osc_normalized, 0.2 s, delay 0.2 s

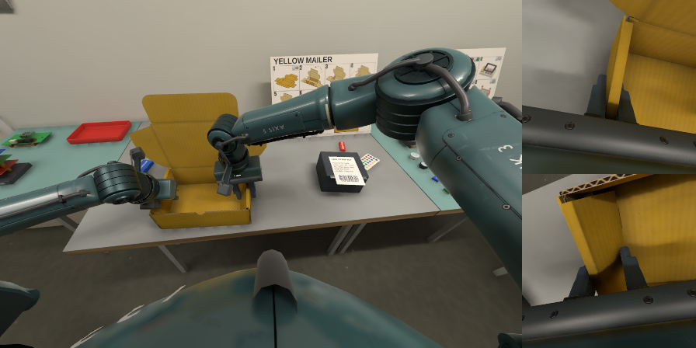R 441 62 838, 5 -13 -99, -10 99 -14, 31. L 437 287 827, 54 6 -84, 10 -99 0, 9. Base. Head 3 46. Camera 109 3 1260, 70 4 -72, 5 -100 0

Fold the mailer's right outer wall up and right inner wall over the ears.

[0.006, 0.000, 0.002, 0.014, -0.176, 0.012, 0.64, 0.000, 0.000, 0.000, 0.000, 0.000, 0.000, 1.00, 0.000, 0.000, 0.000, 0.000, 0.000]
